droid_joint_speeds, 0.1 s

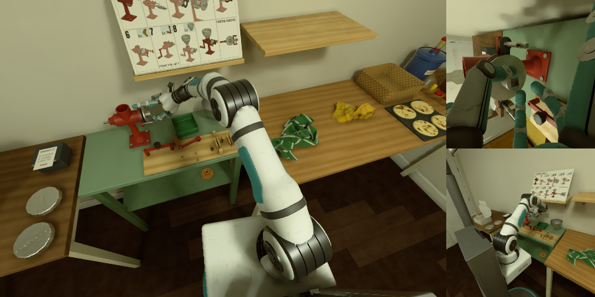R joints -17 56 67 -110 -53 -69, 743 399 155, 13 82 -56, -70 -32 -64, 32, tips 0 -24 147, 113 -36 129, 14 20 147, -14 20 147, -112 -36 130. Torso joints 712. Base. Head -9 54. Camera 16 177 789, 58 -10 -81, -16 -99 0

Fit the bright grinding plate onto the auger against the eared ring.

[-0.03, 0.04, -0.05, 0.00, 0.02, 0.02, 0.80, 0.000, 0.000, 0.000, 0.000, 0.000, 0.000, 0.000, 0.000, 0.000, 0.000, 0.000, 0.000, 0.000, 0.000, 0.000, 0.000, 0.000, 0.000, 0.00, 0.00, 0.00]
